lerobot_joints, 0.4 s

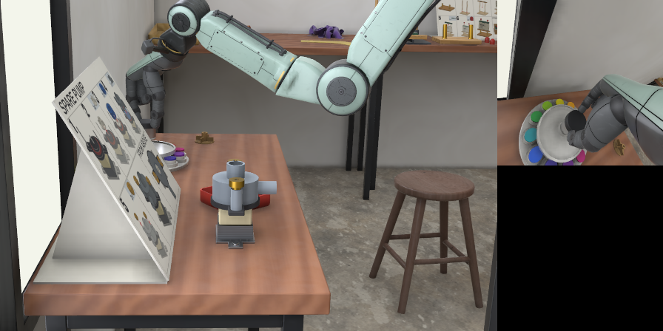R joints 8 24 94 -19 -86 28, 702 -136 103, 0 0 -100, 77 -64 0, 25, tips 20 25 149, 19 86 150, 8 54 76, -13 51 68. Torso joints 647. Base. Camera 331 1424 466, 9 -96 -28, -100 -10 2
{"j1.pos": 8.0, "j2.pos": 24.1, "j3.pos": 93.9, "j4.pos": -18.7, "j5.pos": -85.6, "j6.pos": 28.0, "grip.pos": 22, "thumb_x.pos": 19.5, "thumb_y.pos": 25.3, "thumb_z.pos": 148.5, "index_x.pos": 19.5, "index_y.pos": 86.0, "index_z.pos": 149.9, "middle_x.pos": 8.3, "middle_y.pos": 53.8, "middle_z.pos": 76.2, "ring_x.pos": -13.3, "ring_y.pos": 51.5, "ring_z.pos": 67.8, "t1.pos": 647.0, "forward.pos": 0.0, "left.pos": 0.0, "turn_left.pos": 0.0}

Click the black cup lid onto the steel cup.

{"j1.pos": 8.0, "j2.pos": 23.9, "j3.pos": 92.9, "j4.pos": -18.7, "j5.pos": -84.5, "j6.pos": 28.4, "grip.pos": 9, "thumb_x.pos": 22.2, "thumb_y.pos": 57.8, "thumb_z.pos": 139.3, "index_x.pos": 24.5, "index_y.pos": 55.0, "index_z.pos": 140.8, "middle_x.pos": 8.3, "middle_y.pos": 53.8, "middle_z.pos": 76.2, "ring_x.pos": -13.3, "ring_y.pos": 52.0, "ring_z.pos": 67.7, "t1.pos": 646.8, "forward.pos": 0.2, "left.pos": 0.0, "turn_left.pos": 0.0}
